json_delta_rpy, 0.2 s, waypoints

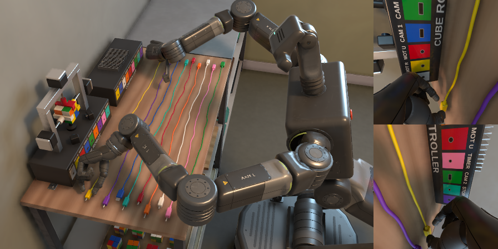R 688 -338 22, -2 -77 -64, 100 -3 0, 9, tips 15 30 124, 15 65 126, 6 43 74, -10 40 66, -22 39 60. L 705 351 22, 1 77 -64, -100 1 0, 10, tips 15 -29 125, 16 -65 126, 6 -44 74, -10 -40 66, -21 -39 60. Base. Camera 275 922 930, 16 -69 -70, -97 -23 0

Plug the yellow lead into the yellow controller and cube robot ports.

{"right": {"position": {"x": -1.0, "y": -0.3, "z": -9.7}, "grip": 0.00, "thumb": {"thumb_x": 0.5, "thumb_y": 5.6, "thumb_z": -1.0}, "index": {"index_x": 0.5, "index_y": -6.3, "index_z": -1.1}, "middle": {"middle_x": 0.0, "middle_y": 0.0, "middle_z": -1.0}, "ring": {"ring_x": 0.0, "ring_y": 0.0, "ring_z": -0.9}, "little": {"little_x": 0.6, "little_y": 0.0, "little_z": -1.0}}, "left": {"position": {"x": 0.0, "y": 0.5, "z": -9.8}, "rotation": {"roll": 0.0, "pitch": 0.0, "yaw": 0.1}, "grip": 0.03, "thumb": {"thumb_x": 0.0, "thumb_y": -5.2, "thumb_z": 0.0}, "index": {"index_x": 0.0, "index_y": 5.1, "index_z": 0.0}, "middle": {"middle_x": -0.1, "middle_y": -0.2, "middle_z": -0.3}, "ring": {"ring_x": -0.1, "ring_y": 0.0, "ring_z": 0.1}, "little": {"little_x": 0.0, "little_y": -0.1, "little_z": -0.4}}, "base": {"forward": -0.2, "left": 0.0, "turn_left": 0.0}}
